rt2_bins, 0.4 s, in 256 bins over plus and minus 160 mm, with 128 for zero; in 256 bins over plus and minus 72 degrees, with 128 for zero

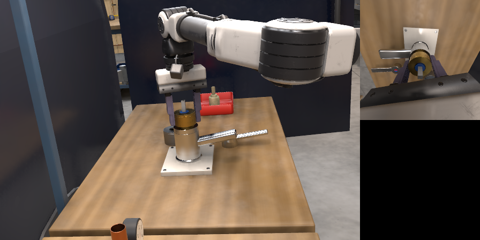R 757 -81 116, 0 0 -100, 95 31 0, 51. Base. Camera 598 829 431, 17 -93 -33, -98 -15 -10

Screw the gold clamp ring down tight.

0 128 128 128 128 128 44 171 128 128 128
